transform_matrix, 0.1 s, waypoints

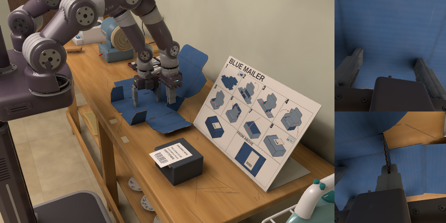R 515 -141 67, 6 0 -100, 3 -100 0, 3. L 460 -20 15, 0 0 -100, -100 6 0, 93. Base. Camera -54 -1175 724, 40 76 -52, 88 -47 0
right matrix: 0.998 0.030 0.056 0.515 0.030 -1.000 -0.003 -0.141 0.056 0.005 -0.998 0.067; gripper: 0.003
left matrix: -0.064 -0.998 -0.001 0.460 -0.998 0.064 -0.004 -0.020 0.004 0.001 -1.000 0.015; gripper: 0.093
base: 0.000 0.000 0.000

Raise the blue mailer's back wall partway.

right matrix: 0.997 0.038 0.060 0.519 0.038 -0.999 -0.001 -0.140 0.060 0.003 -0.998 0.066; gripper: 0.004
left matrix: -0.074 -0.997 -0.014 0.458 -0.997 0.074 -0.007 -0.019 0.008 0.013 -1.000 0.005; gripper: 0.094
